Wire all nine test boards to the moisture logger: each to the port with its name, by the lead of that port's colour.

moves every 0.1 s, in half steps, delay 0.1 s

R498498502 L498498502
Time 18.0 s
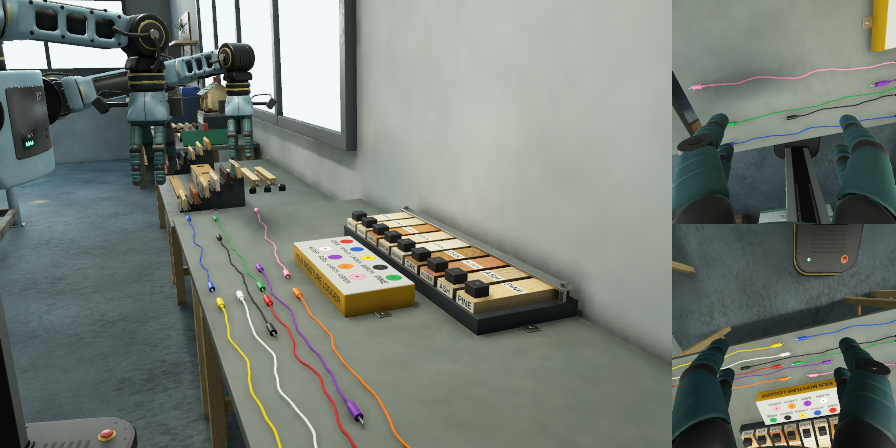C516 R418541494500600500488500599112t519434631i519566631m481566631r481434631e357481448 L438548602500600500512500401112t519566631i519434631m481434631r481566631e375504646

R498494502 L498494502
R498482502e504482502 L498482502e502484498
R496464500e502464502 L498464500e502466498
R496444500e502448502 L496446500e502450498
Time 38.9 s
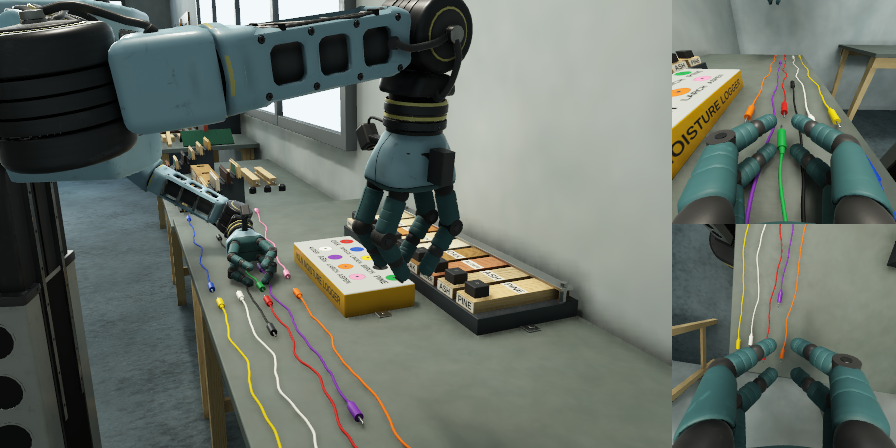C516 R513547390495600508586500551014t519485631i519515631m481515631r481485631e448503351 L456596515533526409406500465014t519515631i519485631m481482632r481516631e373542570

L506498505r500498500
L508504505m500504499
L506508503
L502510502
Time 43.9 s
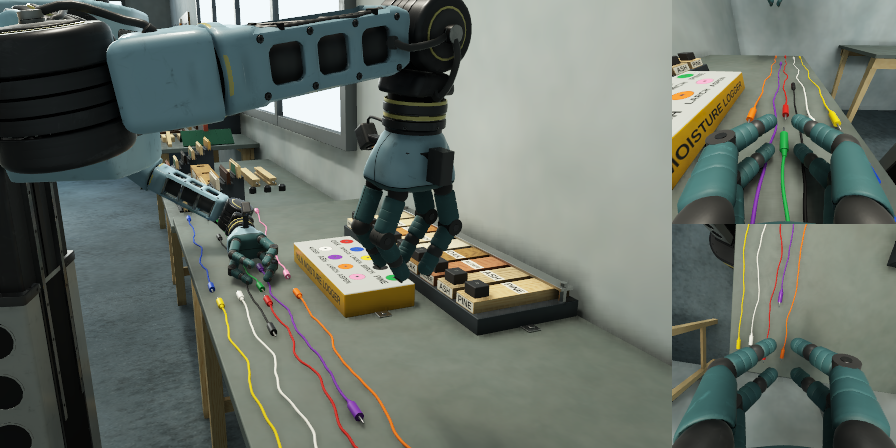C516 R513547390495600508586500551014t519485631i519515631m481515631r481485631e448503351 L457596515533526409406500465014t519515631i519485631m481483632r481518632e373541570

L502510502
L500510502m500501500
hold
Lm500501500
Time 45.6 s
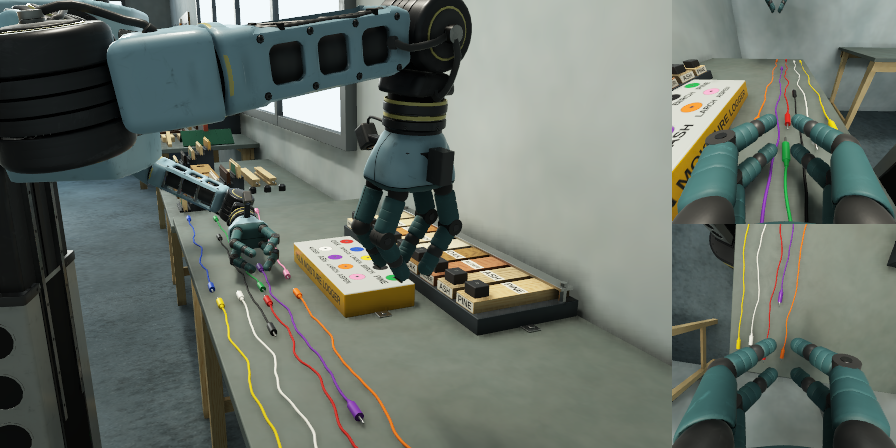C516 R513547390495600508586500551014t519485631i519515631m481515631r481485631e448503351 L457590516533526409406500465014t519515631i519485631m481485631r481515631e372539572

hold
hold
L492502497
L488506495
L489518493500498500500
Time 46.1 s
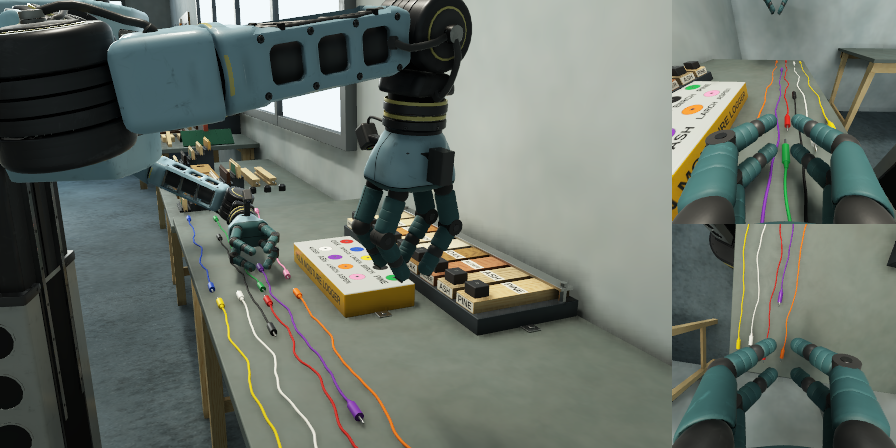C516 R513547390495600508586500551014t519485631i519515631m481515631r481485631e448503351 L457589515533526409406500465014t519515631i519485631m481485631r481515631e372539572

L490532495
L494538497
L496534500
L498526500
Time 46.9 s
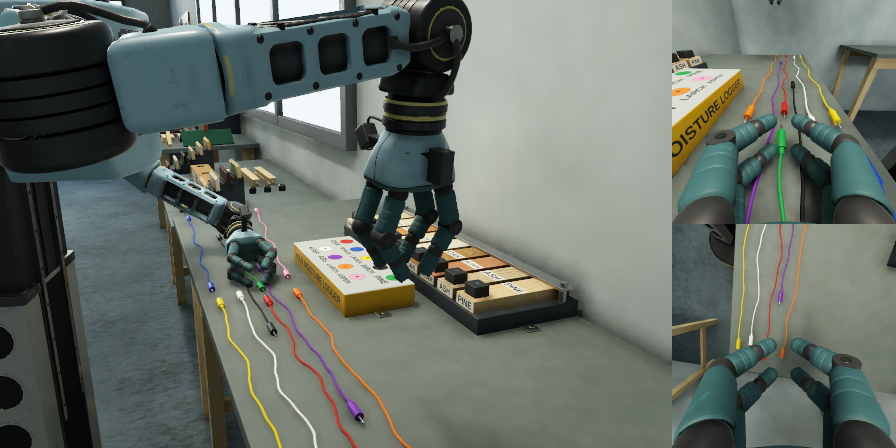C516 R513547390495600508586500551014t519485631i519515631m481515631r481485631e448503351 L456597514534526410406500465014t519515631i519485631m481485631r481515631e372542568

hold
hold
Lm500514496r500486496
hold
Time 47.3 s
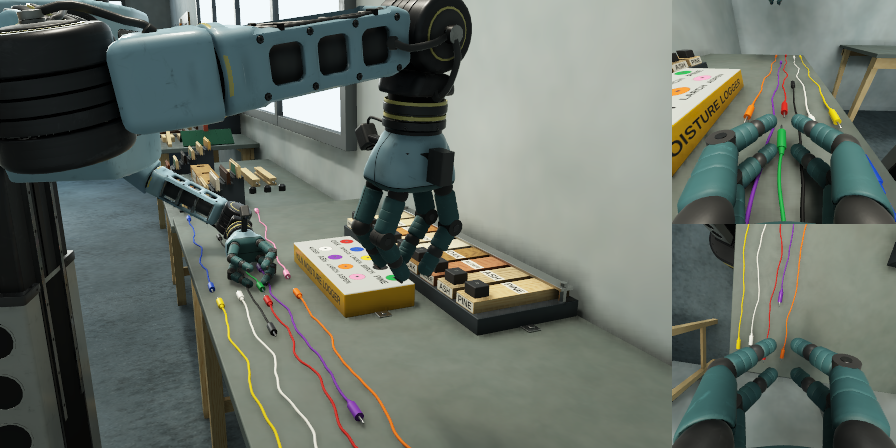C516 R513547390495600508586500551014t519485631i519515631m481515631r481485631e448503351 L456597514534526410406500465014t519515631i519485631m481485631r481516631e373542568

hold
L500502502m500509496r500487495
Lm500513493r500480491
Lm500518490
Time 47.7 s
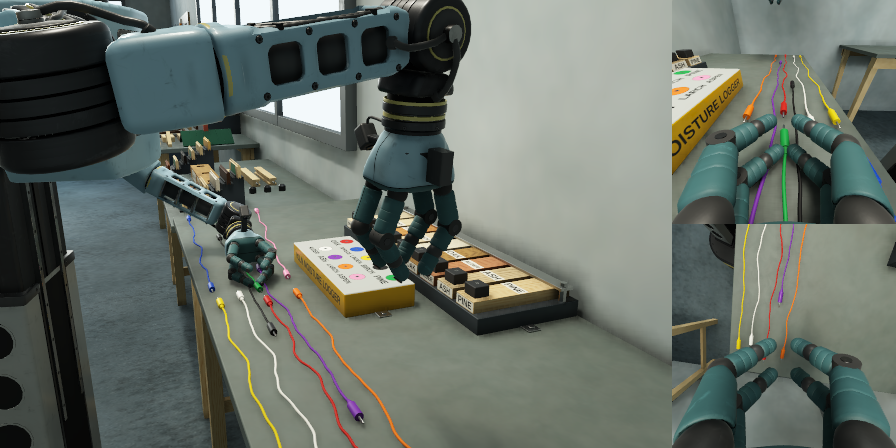C516 R513547390495600508586500551014t519485631i519515631m481515631r481485631e448503351 L456597514534526410406499465014t519515631i519485631m481493629r481511630e372542568

Lm500521487
hold
Lm500521487
Lm500521487
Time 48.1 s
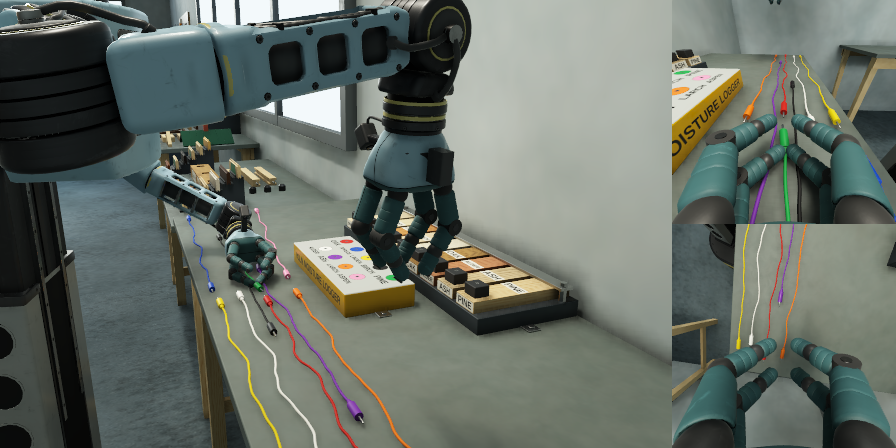C516 R513547390495600508586500551014t519485631i519515631m481515631r481485631e448503351 L456597514534526410406499465014t519515631i519485631m481494629r481510630e372542568

hold
hold
Lm500488503r500505500
Lm500486504r500506501e502498504
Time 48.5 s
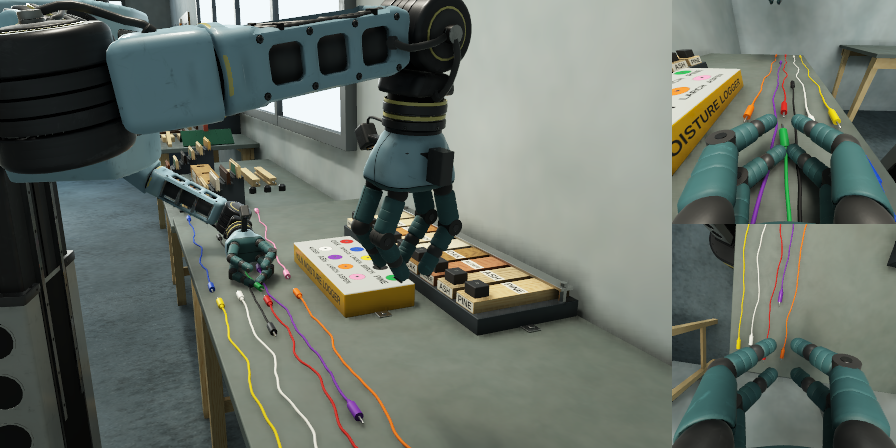C516 R513547390495600508586500551014t519485631i519515631m481515631r481485631e448503351 L456597514534526410406499465014t519515631i519485631m481495628r481511631e372542568

L500494500m500484504r500507501
L498488502m500488503r500507501
L498488502m500494501
L498492504m500502499r500502500
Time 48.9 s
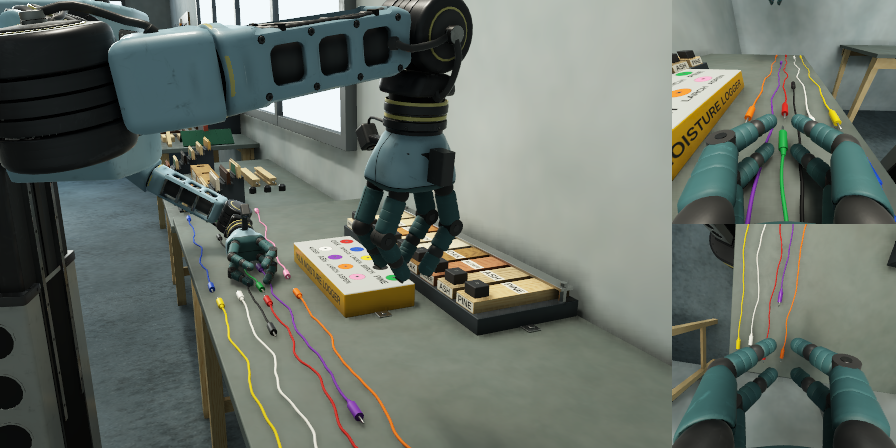C516 R513547390495600508586500551014t519485631i519515631m481515631r481485631e448503351 L456596515534526410406500465014t519515631i519485631m481480632r481516631e373542569

L504498504m500505499r500499500
L506502505r500497500
L506508503m500504499
L502510502
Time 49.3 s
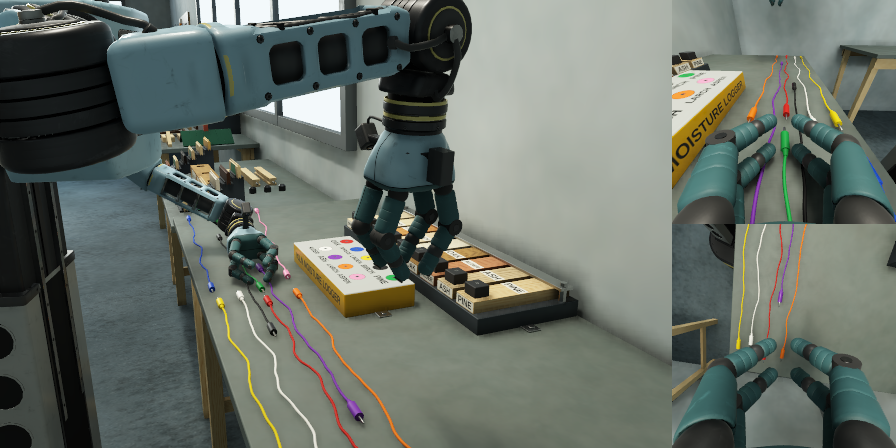C516 R513547390495600508586500551014t519485631i519515631m481515631r481485631e448503351 L457596515534526410406500465014t519515631i519485631m481483631r481516631e373542570

L500510502
hold
hold
hold
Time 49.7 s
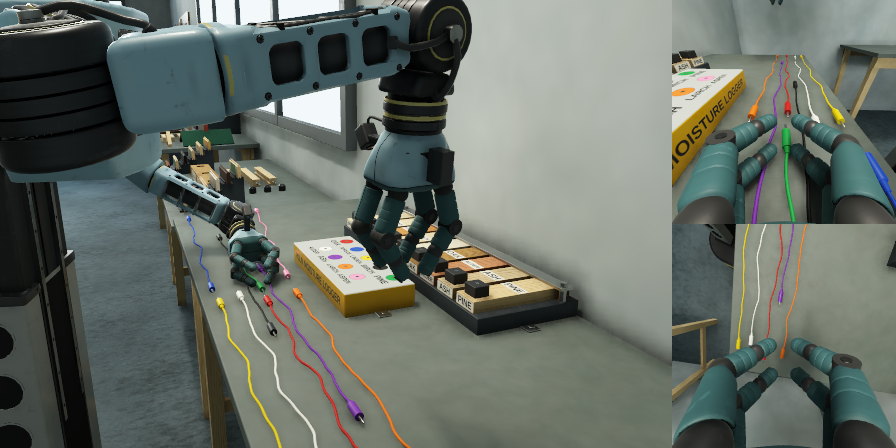C516 R513547390495600508586500551014t519485631i519515631m481515631r481485631e448503351 L457597515534526410406500465014t519515631i519485631m481485631r481515631e374543569

hold
L498504500500498500500m500516494r500485494
hold
Lm500515495
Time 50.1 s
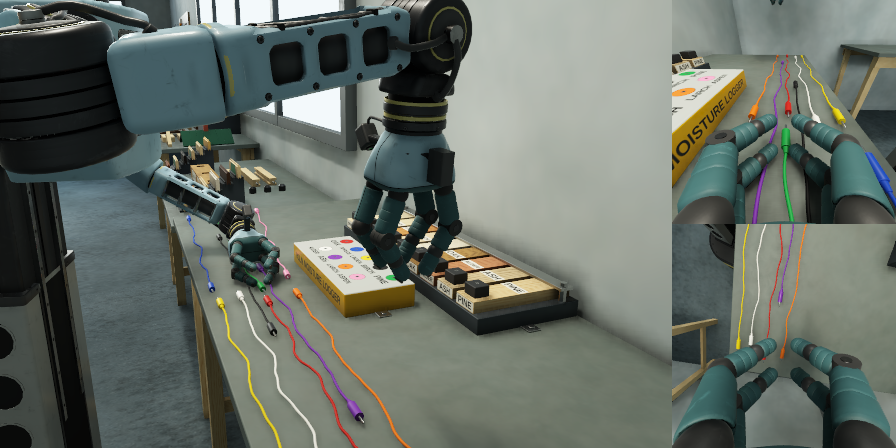C516 R513547390495600508586500551014t519485631i519515631m481515631r481485631e448503351 L457597515535526410407501464014t519515631i519485631m481488630r481510630e374543569

Lm500516493r500489495
Lm500520491r500483492
Lm500520490
Lr500484492
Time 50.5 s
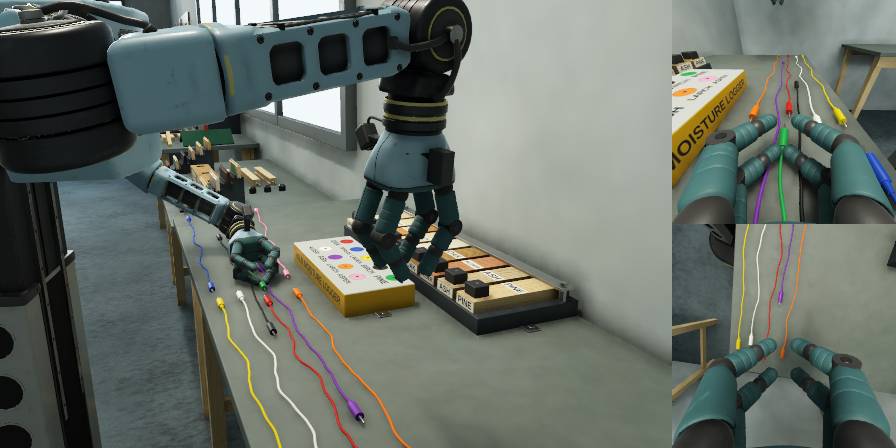C516 R513547390495600508586500551014t519485631i519515631m481515631r481485631e448503351 L458597515535526410407501464014t519515631i519485631m481490630r481506628e373543569

Lr500485492
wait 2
Lm500494501r500512503
L496502500m500493502r500514503
L496494500m500493502r500515503
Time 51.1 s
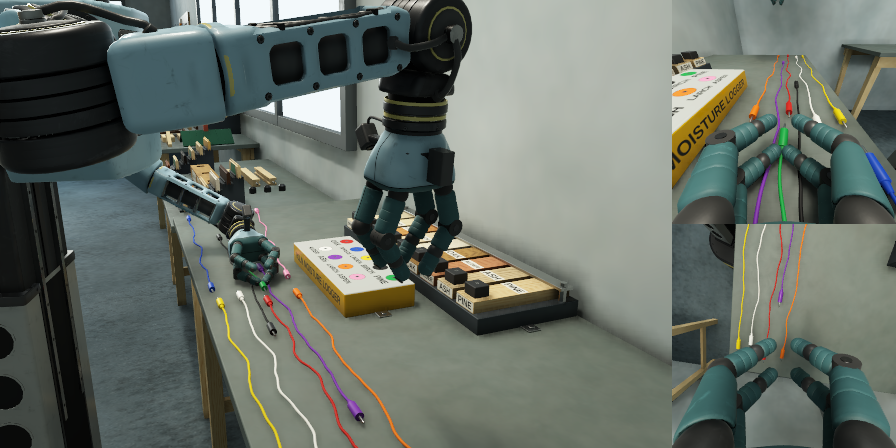C516 R513547390495600508586500551014t519485631i519515631m481515631r481485631e448503351 L457597515535526410407501464014t519515631i519485631m481489630r481506629e373543569

L496488502m500493502r500511502
L498488500m500494502r500502501
L496492500m500498500r500497500
L492498497m500501499r500495499
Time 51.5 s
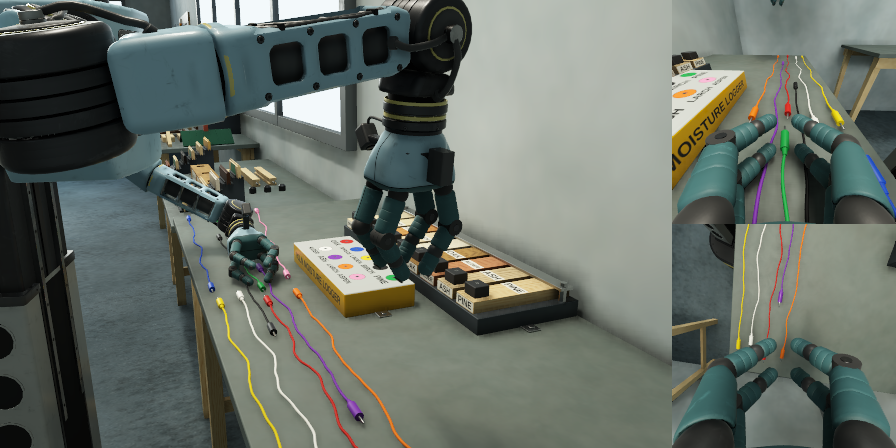C516 R513547390495600508586500551014t519485631i519515631m481515631r481485631e448503351 L457596515535526410407500464014t519515631i519485631m481483632r481520632e373542569

L488504497m500503499
L490508497
L494510497r500499500
L498508500
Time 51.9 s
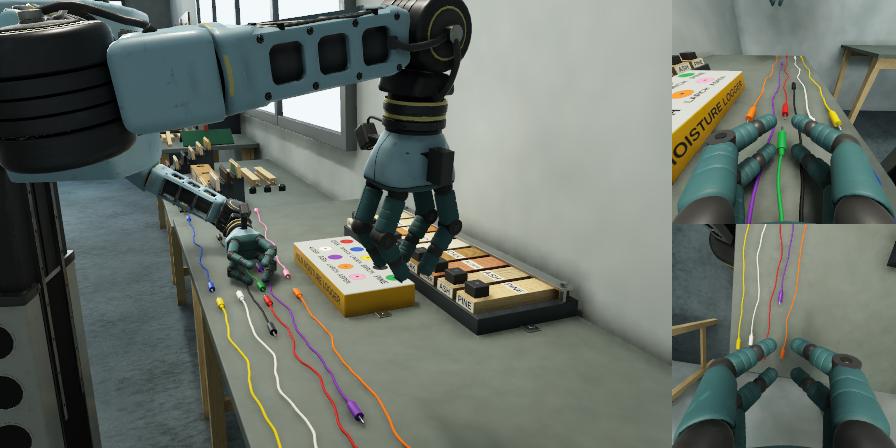C516 R513547390495600508586500551014t519485631i519515631m481515631r481485631e448503351 L456596515535526410407500464014t519515631i519485631m481484631r481516631e372542569

L498506500
hold
Lr500499500
Lr500499500
